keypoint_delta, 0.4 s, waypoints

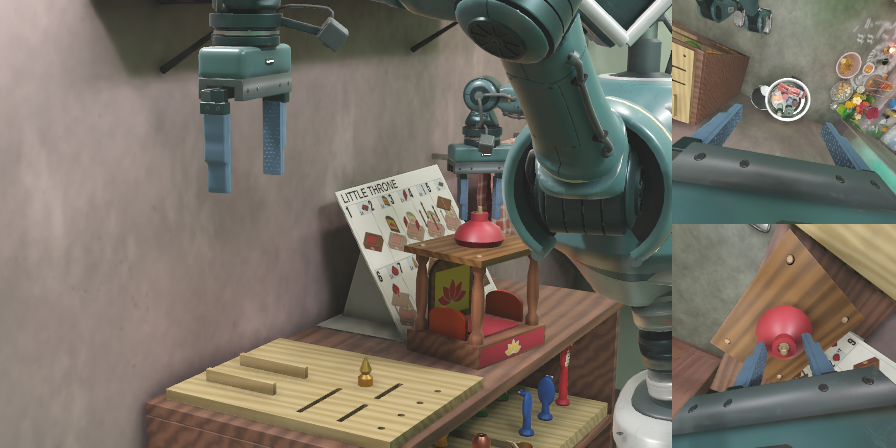R 255 375 1940, 0 100 0, -98 0 -19, 50. L -85 168 1082, 0 100 0, -36 0 -93, 110. Base. Camera 1403, 0 20 98, 100 0 0

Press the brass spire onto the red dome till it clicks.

R490460479492500501508500503 L500499500 B500499500
